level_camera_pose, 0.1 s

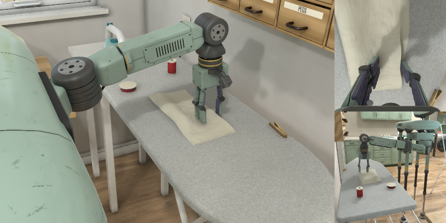R 126 518 913, 6 100 3, 89 -7 45, 49. Camera 1429, 0 49 87, 100 -1 0
R532629478506600503589493545049

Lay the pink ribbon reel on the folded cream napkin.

R532625478506600503589493545070
